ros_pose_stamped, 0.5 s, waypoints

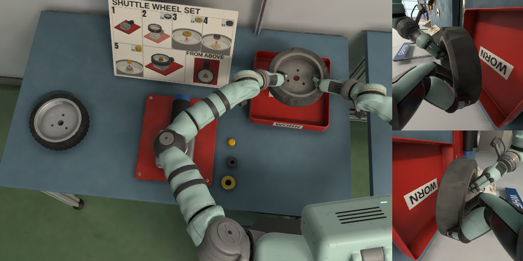R 647 -66 129, 70 1 -71, -1 100 0, 20, tips 10 22 104, 14 55 105, 4 55 105. L 650 101 132, 70 0 -71, 0 100 -1, 21, tips 14 -20 104, 19 -53 105, 6 -54 104. Base. Camera 19 287 1324, 32 4 -95, 10 -99 0
right_pose: {position: {x: 0.6469, y: -0.0657, z: 0.1294}, orientation: {x: -0.002, y: 0.925, z: 0.002, w: 0.381}}
right_gripper: {position: 0.0204}
right_thumb: {thumb_x: 0.0100, thumb_y: 0.0217, thumb_z: 0.1042}
right_index: {index_x: 0.0141, index_y: 0.0546, index_z: 0.1053}
right_middle: {middle_x: 0.0036, middle_y: 0.0547, middle_z: 0.1054}
left_pose: {position: {x: 0.6504, y: 0.1013, z: 0.1316}, orientation: {x: 0.000, y: 0.925, z: -0.003, w: 0.381}}
left_gripper: {position: 0.0205}
left_thumb: {thumb_x: 0.0145, thumb_y: -0.0203, thumb_z: 0.1042}
left_index: {index_x: 0.0191, index_y: -0.0532, index_z: 0.1045}
left_middle: {middle_x: 0.0063, middle_y: -0.0536, middle_z: 0.1037}
base: {forward: 0.0000, left: 0.0000, turn_left: 0.000}

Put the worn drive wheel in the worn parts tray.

right_pose: {position: {x: 0.6453, y: -0.0655, z: 0.0546}, orientation: {x: 0.002, y: 0.923, z: 0.001, w: 0.385}}
right_gripper: {position: 0.0055}
right_thumb: {thumb_x: 0.0151, thumb_y: 0.0646, thumb_z: 0.0803}
right_index: {index_x: 0.0170, index_y: 0.0316, index_z: 0.0961}
right_middle: {middle_x: 0.0042, middle_y: 0.0336, middle_z: 0.0944}
left_pose: {position: {x: 0.6475, y: 0.1021, z: 0.0557}, orientation: {x: 0.001, y: 0.925, z: -0.003, w: 0.381}}
left_gripper: {position: 0.0057}
left_thumb: {thumb_x: 0.0172, thumb_y: -0.0613, thumb_z: 0.0831}
left_index: {index_x: 0.0164, index_y: -0.0272, index_z: 0.0911}
left_middle: {middle_x: 0.0046, middle_y: -0.0386, middle_z: 0.0957}
base: {forward: 0.0000, left: -0.0002, turn_left: 0.000}
